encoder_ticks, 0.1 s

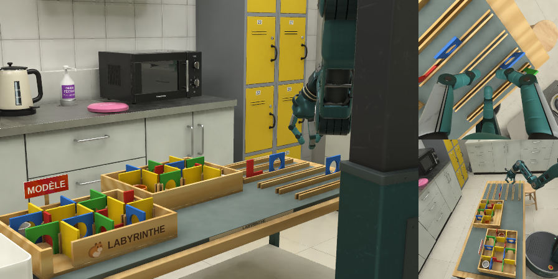R joints 35 30 87 32 -86 111, 548 -270 138, 18 -23 -96, -82 -57 -1, 34, tips 0 -25 153, 22 13 152, -22 12 153. Torso joints 716. Base. Camera -803 724 486, 88 -42 -20, -43 -90 0
2444,2387,3037,2414,1067,3315,34,0,-25,153,22,13,152,-22,12,153,716,0,0,2048

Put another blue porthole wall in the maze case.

2475,2406,2999,2368,1123,3358,34,0,-26,153,21,13,152,-21,12,152,716,0,0,2048
